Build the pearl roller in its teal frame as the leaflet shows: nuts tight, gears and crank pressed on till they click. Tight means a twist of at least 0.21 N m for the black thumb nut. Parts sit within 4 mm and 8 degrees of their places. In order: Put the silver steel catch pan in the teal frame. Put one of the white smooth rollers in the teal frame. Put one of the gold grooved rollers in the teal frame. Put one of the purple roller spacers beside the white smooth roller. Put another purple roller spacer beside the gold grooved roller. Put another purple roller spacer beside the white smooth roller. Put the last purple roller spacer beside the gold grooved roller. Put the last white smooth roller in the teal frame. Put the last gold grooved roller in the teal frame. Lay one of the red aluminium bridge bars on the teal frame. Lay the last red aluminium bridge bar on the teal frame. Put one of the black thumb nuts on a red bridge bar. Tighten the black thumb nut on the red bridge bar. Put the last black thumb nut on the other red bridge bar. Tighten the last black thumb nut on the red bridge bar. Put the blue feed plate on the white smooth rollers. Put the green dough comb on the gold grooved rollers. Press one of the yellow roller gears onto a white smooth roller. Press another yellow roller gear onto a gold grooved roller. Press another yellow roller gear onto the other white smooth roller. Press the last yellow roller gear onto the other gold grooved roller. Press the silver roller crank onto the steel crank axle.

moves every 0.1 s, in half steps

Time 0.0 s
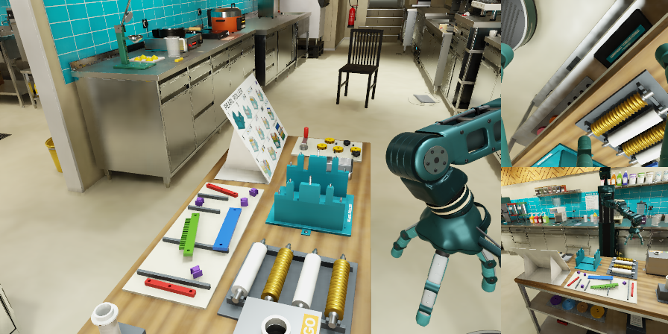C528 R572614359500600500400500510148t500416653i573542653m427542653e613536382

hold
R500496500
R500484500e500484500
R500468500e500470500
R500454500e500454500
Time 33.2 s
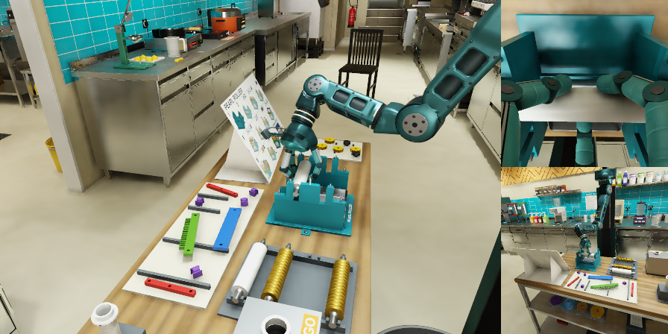C528 R528624470500600499572501569037t500476650i520512649m470517653e593573442

R502510499
R500508500
R500508500
R500508500
R501510498
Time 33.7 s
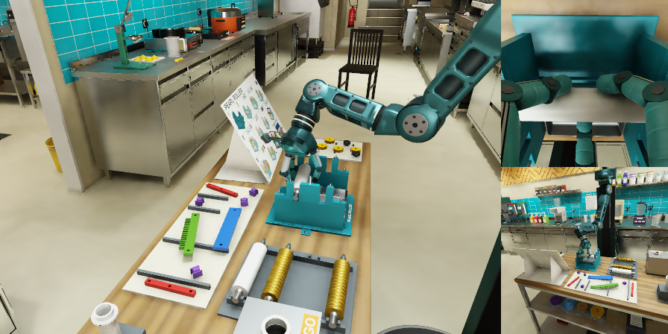C528 R528628470500600499572501569037t500476650i520512649m470517653e593574442

R501508498
R500506500
hold
hold
R500498500
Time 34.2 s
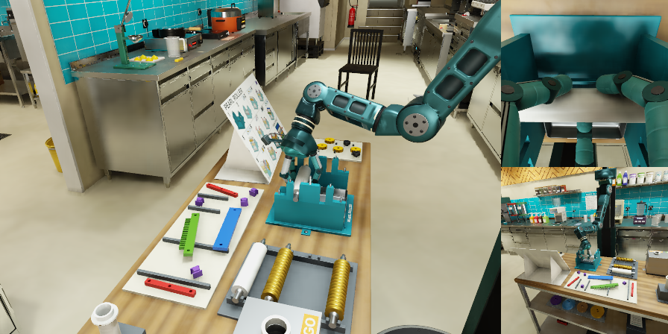C528 R528629470500600499572501569037t500477649i520511649m470517653e593574442

hold
hold
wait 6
Rt500504499i492495497m519489493
Rt500496501i501501501m509495497
Rt500488502i510506503m500500499
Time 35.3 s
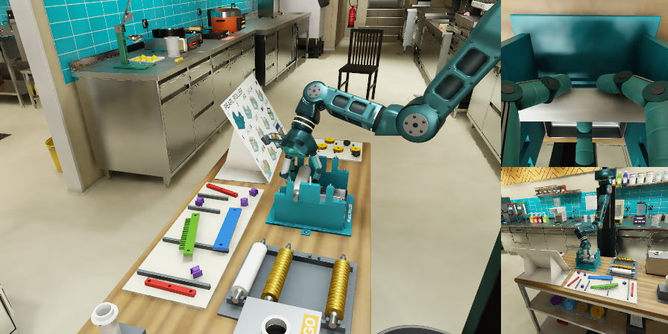C528 R528628470500600499572501569039t500475650i521512650m470517653e593574442

R500500500t500486503i513507503m497502500
Rt500486502i514508503m496502500
Rt500494501i508505501
Ri503502500
Rt500501500i499500500
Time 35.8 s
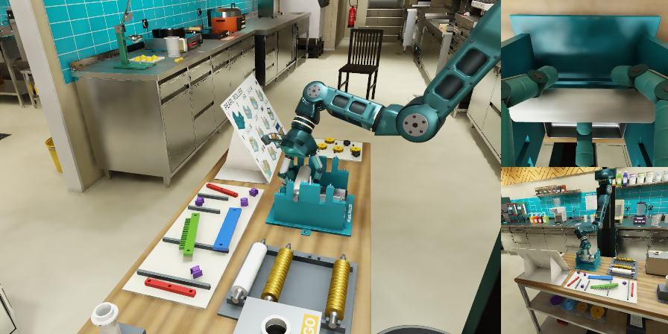C528 R528628470500600499572501569062t500461653i534520653m466519653e593574442

R502486499m501500500
R502466499
R495442491500502500500
R485426479500506500500
R475418457502510501500
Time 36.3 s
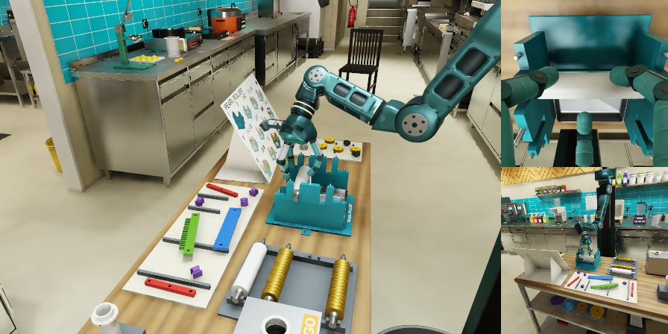C528 R526615467499600500574501567060t500461653i533519653m467519653e592573442

R466418435502512501500
R469434409501508502500
R477454394
R495478385498502501500
R508494381
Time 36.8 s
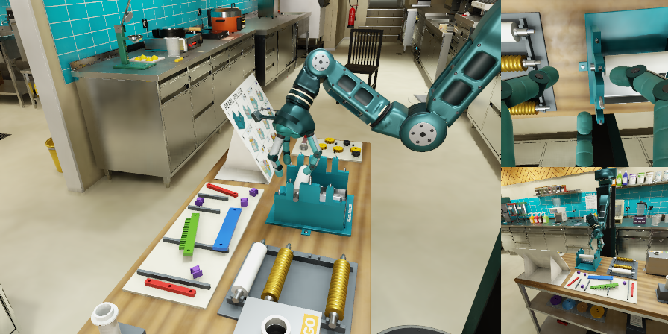C528 R521603441498600501578501563060t500461653i533519653m467519653e590575433

R519506382498498499500
R527512381
R531516382
R534518383499498498500
R535520387
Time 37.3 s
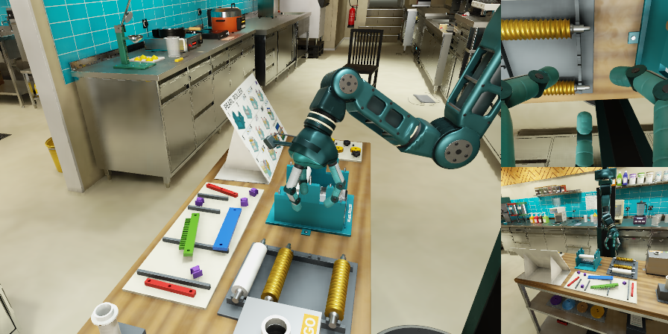C528 R527606413499600500577500564060t500461653i533519653m467519653e600579421

R538522389498496499500
R536528397
R534530411
R527534431500500500500
R519536452
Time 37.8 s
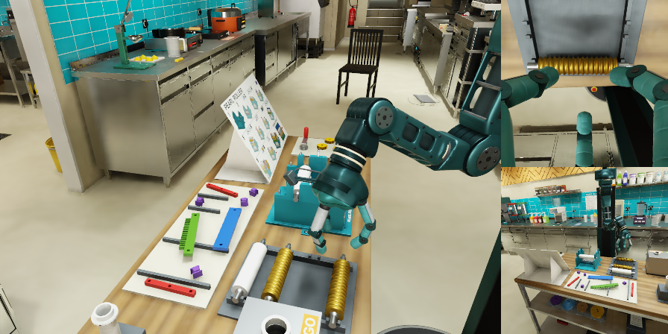C528 R537614387500600500576500565060t500461653i533519653m467519653e608581415

R509528474
R503514491
hold
hold
R500498500
hold
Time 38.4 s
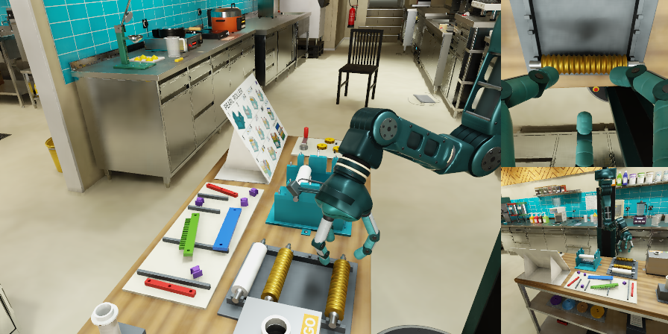C528 R537617385500600500576500565060t500461653i533519653m467519653e610581415

R500504500t500498500i502501500m498501500
R498526501
R498550501
R498570501
R498580501
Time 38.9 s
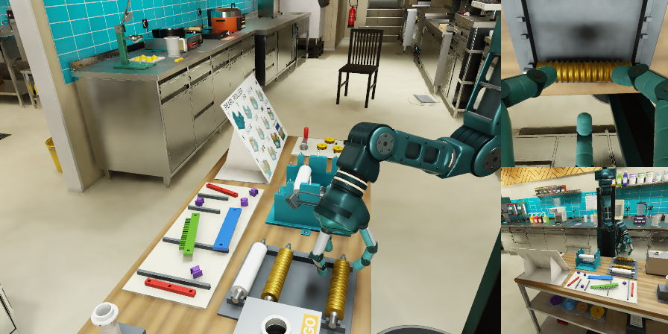C528 R537626385500600500576500565064t500460653i535520653m465520653e612581416

R501580502
R502568499
R500552500501498502500
R500534500
R500516500
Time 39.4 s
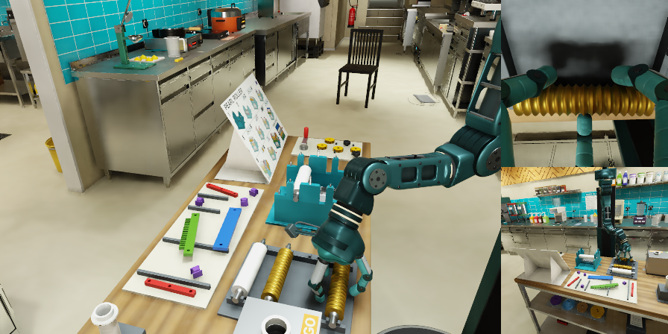C528 R537642385500600500575500566064t500459653i535520653m465520653e613581416

hold
R500500500
hold
Rt500504500i497498500m503498500
Rt500509500i492495500m508495500
Rt500512500i489494500m511494500
Rt500512500i489494500m511494500
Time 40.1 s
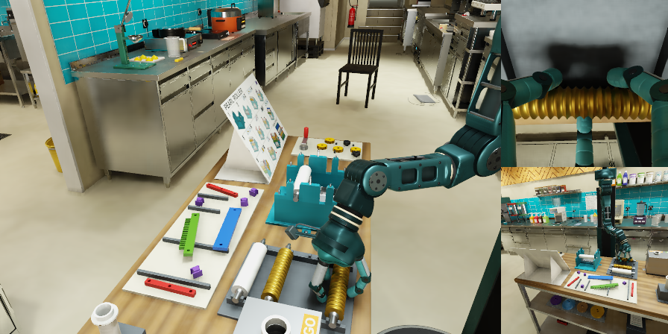C528 R537643385500600500575500566051t500467653i529517653m470517653e613581416

Rt500500499i498499499m503498499
Rt500504497i493496496m510494495
Rt500508495i488493493m516491492
Rt500511496i486492493m518489492
Ri486492494m519489492
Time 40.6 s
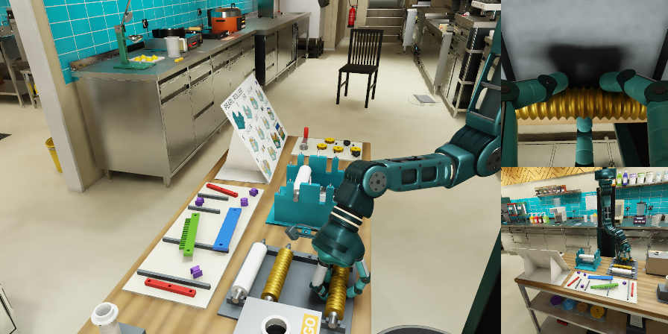C528 R537643385500600500575500566041t500473650i523513650m471517652e613582416

Rt500508497
Ri489494495
Rm519489492
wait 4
R500496500
R500494500
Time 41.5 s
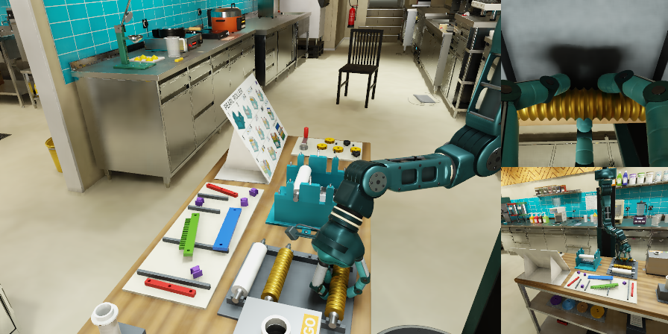C528 R537643385500600500575500566039t500474650i521512650m471517653e613582416

hold
hold
R500494500
R500472500
R499446504
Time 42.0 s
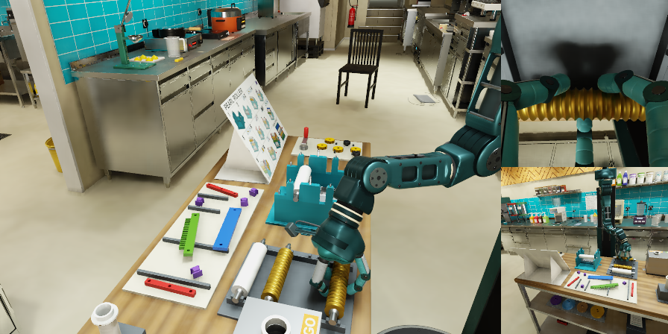C528 R537639385499600500575500566039t500474650i521512650m471517653e613582416

R499422525501498498500
R500412550503494497500
R500408575504492499500
R501414594506494498500
R501420606506496498500
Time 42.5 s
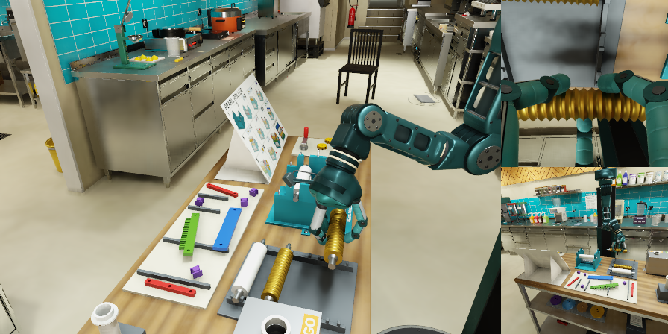C528 R537618402500600503572498569039t500475650i521512650m471517653e612581418

R502428612506496498500
R506438617506498500500
R510446622507498502500
R515456625504500505500
R519466626502500508500
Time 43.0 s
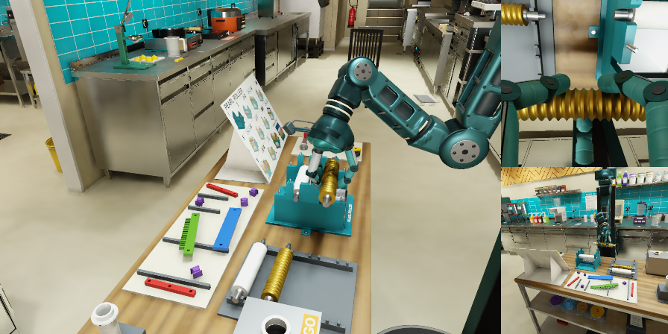C528 R539604433496600507571498570039t500475650i521512650m471517653e607581423

R522478629500500508500
R526490628499502511500
R524510616497502511500
R520528596497502511500
R511540566498502509500
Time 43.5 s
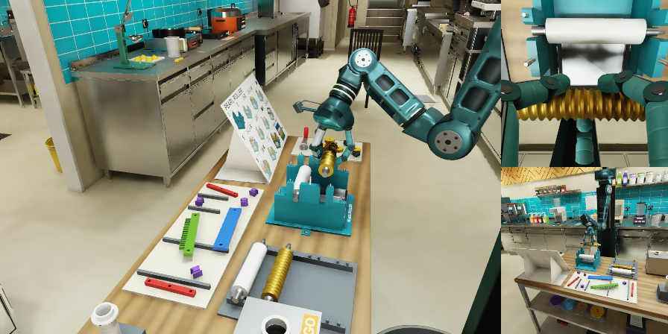C528 R544606462486599504572507569039t500475650i521512650m471517653e608580432

R505542536500502506500
R500528513501502504500
hold
hold
hold
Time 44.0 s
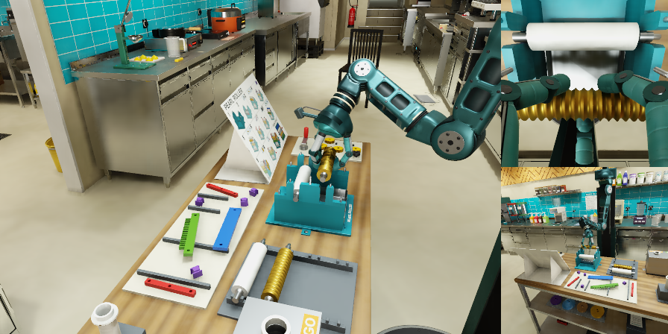C528 R544611465484599505572509568039t500475650i521512650m471517653e610580431

hold
hold
R500498500
R500500500
hold
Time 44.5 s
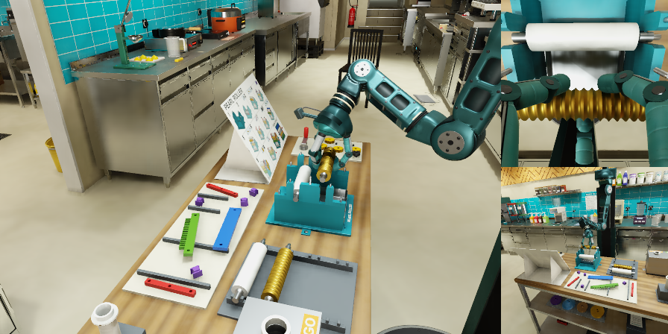C528 R544611465484599505572509568039t500475650i521512650m471517653e610580431

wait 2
R502498499500498500500
R503500497
R505502496502498499500
R503506497
R501508498
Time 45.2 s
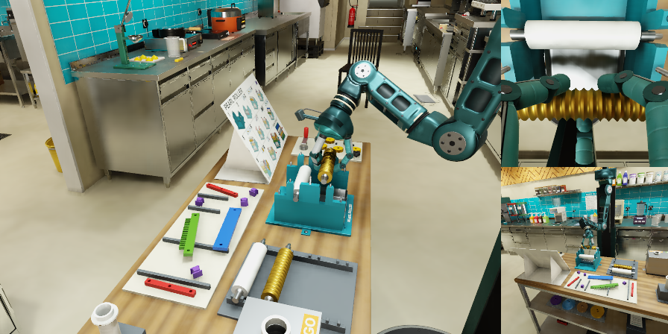C528 R545613465484598505571508569039t500475650i521512650m471517653e611580431

R502510499
R500508500
R500506500
R500504500
R502504499
